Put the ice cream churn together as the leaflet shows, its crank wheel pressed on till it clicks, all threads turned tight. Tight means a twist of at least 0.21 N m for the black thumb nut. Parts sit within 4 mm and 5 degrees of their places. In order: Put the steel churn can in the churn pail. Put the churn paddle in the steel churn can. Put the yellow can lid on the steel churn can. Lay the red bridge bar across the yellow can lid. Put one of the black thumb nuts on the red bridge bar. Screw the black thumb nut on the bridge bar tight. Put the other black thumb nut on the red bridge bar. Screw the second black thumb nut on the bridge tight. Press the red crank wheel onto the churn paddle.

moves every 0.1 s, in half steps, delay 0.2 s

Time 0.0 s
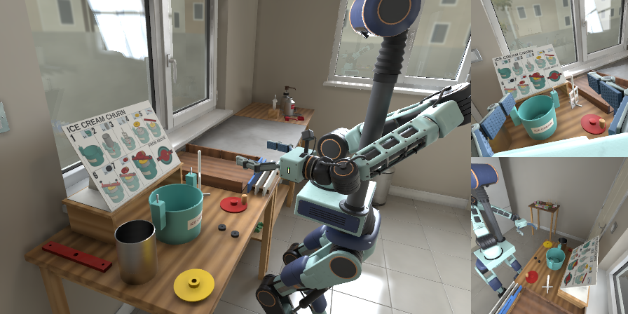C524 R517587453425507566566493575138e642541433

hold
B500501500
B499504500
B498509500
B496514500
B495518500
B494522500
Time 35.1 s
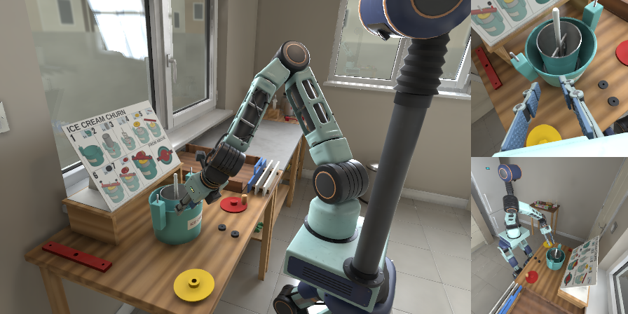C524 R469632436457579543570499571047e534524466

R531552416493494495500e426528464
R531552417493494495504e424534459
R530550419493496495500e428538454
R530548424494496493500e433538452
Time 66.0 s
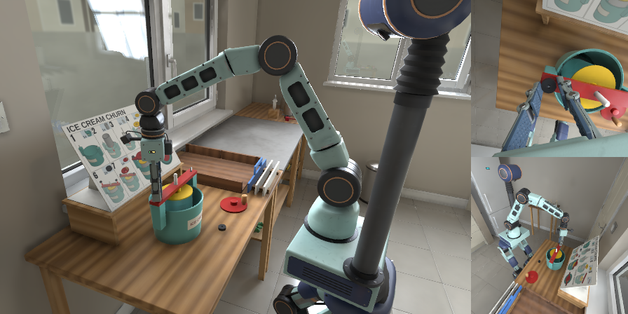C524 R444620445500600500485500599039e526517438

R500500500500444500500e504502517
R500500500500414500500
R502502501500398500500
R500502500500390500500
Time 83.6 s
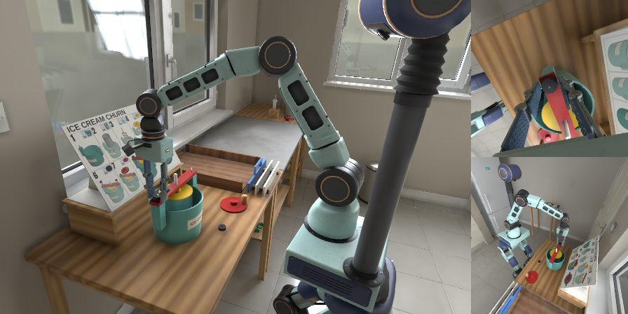C524 R444621445500600500403500525038e526519446

R500500500500388500500
R500500500501388498500e500512530
R499500502501390498500
R499500502500390500500
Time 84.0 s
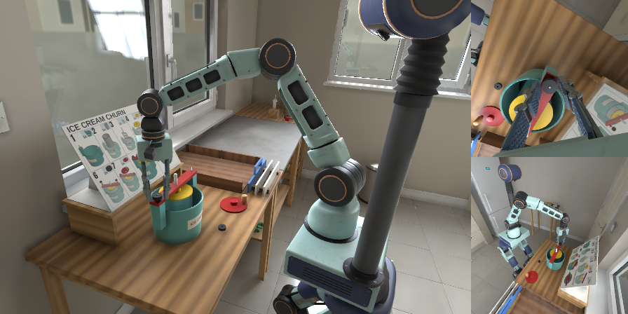C524 R445621445500600500417500444038e527521453

R500500500500388500500e503516534
R501502498500386500500
R500502500500390500500
R500500500500388500500e499522534
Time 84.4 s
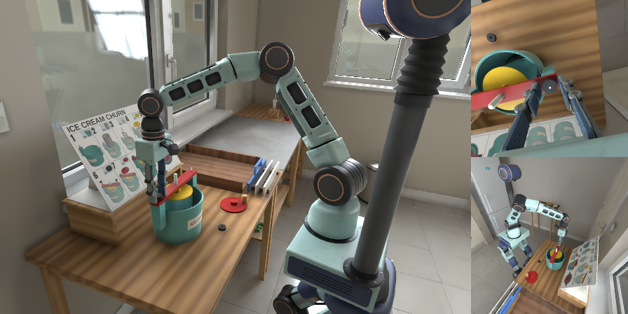C524 R444621445500600500485500401038e527524460

R500500500501388498500
R499500502501388498500e498528536
R501500498500388500500
R500500500500390500500
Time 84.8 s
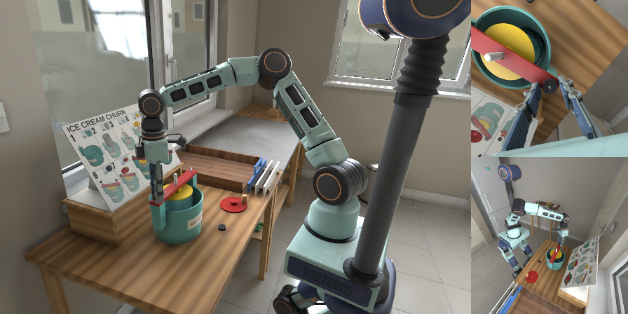C524 R444621445500600500564500423038e527530467

R500502500500388500500e495530533
R501502498500388500500
R500500500500388500500e495534533
R500500500500390500500
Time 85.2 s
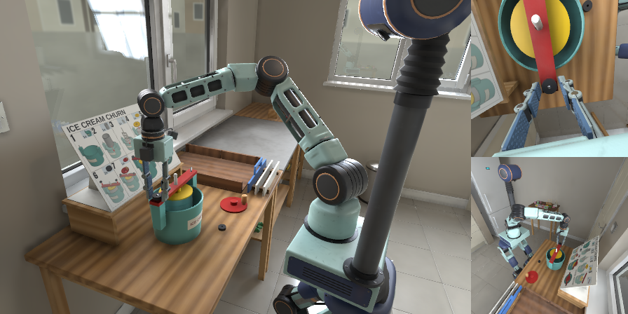C524 R444621445500600500600500496038e526536474

R499500502501390498500
R500500500501390498500e492534523
R499500497500390500500
R500502500500388500500
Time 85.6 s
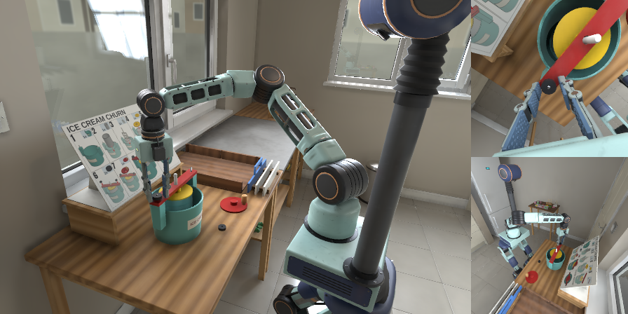C524 R444620445500600500571500570038e525543479

R500500500500392500500e494532519
R500500500500410500500
R500502500500436500500
R503500499500466500500
